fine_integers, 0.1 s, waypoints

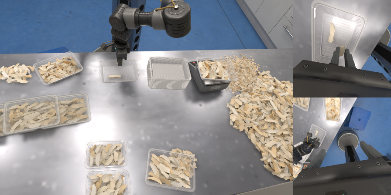R 412 53 418, 0 0 -100, 0 -100 0, 110. L 382 315 68, 0 0 -100, -68 -73 0, 16. Camera 978 745 892, -51 -20 -84, -56 81 16
41159,5258,41819,31398,13,-1,11000,38241,31488,6792,29225,-11514,78,1627

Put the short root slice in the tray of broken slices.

41223,5187,41797,31408,14,-4,11000,47771,20680,9421,29238,-11508,47,1600
